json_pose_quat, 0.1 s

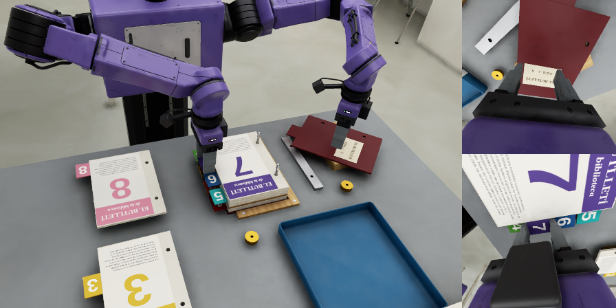R 425 27 54, 0 0 -100, 100 0 0, 43. L 451 387 75, -1 0 -100, -71 71 0, 64. Base. Camera 1090 -183 726, -68 28 -68, 33 94 6
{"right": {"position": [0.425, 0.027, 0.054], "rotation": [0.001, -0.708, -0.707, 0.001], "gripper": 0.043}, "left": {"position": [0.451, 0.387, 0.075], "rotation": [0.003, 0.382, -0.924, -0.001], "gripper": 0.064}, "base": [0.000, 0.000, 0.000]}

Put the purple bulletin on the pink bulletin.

{"right": {"position": [0.425, 0.027, 0.071], "rotation": [0.001, -0.708, -0.707, 0.000], "gripper": 0.033}}
